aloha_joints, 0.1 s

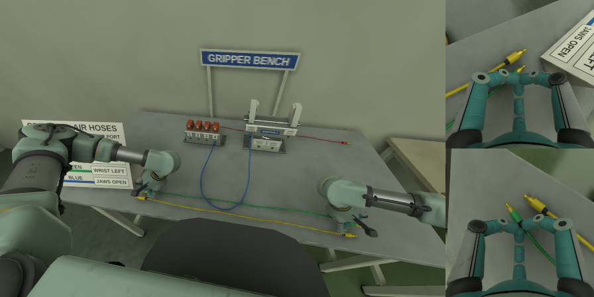R joints 72 58 -106 122 99 -129 28, 359 -417 33, 0 -58 -82, 1 82 -58, 3, tips 0 -10 131, 14 4 133, -4 1 134. L joints 82 49 -118 119 105 -122 36, 365 381 32, -7 57 -82, -10 81 58, 0, tips 0 7 134, 8 -4 133, -5 -5 134. Torso joints 408. Base. Camera 105 12 623, 68 10 -73, 15 -99 0
[1.425, 0.862, -2.054, 2.074, 1.835, -2.134, 0.635, 0.00, 0.000, 0.007, 0.134, 0.008, -0.004, 0.133, -0.005, -0.005, 0.134, 1.258, 1.016, -1.852, 2.130, 1.724, -2.252, 0.485, 0.02, 0.000, -0.010, 0.131, 0.014, 0.004, 0.133, -0.004, 0.001, 0.134, 0.408, 0.000, 0.000, 0.000]

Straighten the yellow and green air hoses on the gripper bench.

[1.432, 0.851, -2.057, 2.076, 1.848, -2.138, 0.648, 0.00, 0.000, 0.006, 0.132, 0.007, -0.003, 0.131, -0.003, -0.003, 0.131, 1.257, 1.004, -1.841, 2.100, 1.721, -2.241, 0.459, 0.00, 0.000, -0.006, 0.129, 0.002, 0.001, 0.126, 0.006, -0.004, 0.126, 0.408, 0.000, 0.000, 0.000]
